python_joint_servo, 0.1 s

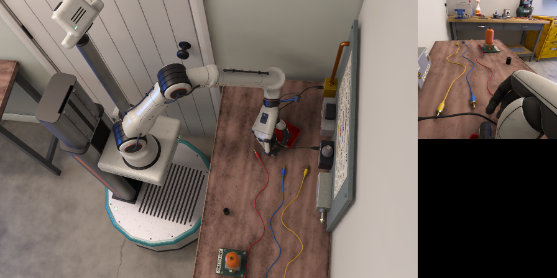R joints -34 35 91 -72 96 147, 634 150 40, 47 -21 -86, -39 -92 1, 7, tips 25 46 155, 25 87 157, 9 62 105, -14 57 94, -31 56 85. Torso joints 458. Base. Camera 727 -517 1739, -21 34 -92, 95 29 -11
arm.servo_j([-0.597, 0.614, 1.588, -1.258, 1.679, 2.559])
arm.gripper.move(0.007)
arm.move_thumb(0.025, 0.046, 0.155)
arm.move_index(0.025, 0.087, 0.157)
arm.move_middle(0.009, 0.062, 0.105)
arm.move_ring(-0.014, 0.057, 0.094)
arm.move_little(-0.031, 0.056, 0.085)
torso.move(0.458)
base.move(0.000, 0.000, 0.000)

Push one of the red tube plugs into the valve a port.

arm.gripper.move(0.002)
arm.move_thumb(0.025, 0.048, 0.155)
arm.move_index(0.025, 0.082, 0.157)
arm.move_middle(0.009, 0.062, 0.106)
arm.move_little(-0.030, 0.056, 0.085)
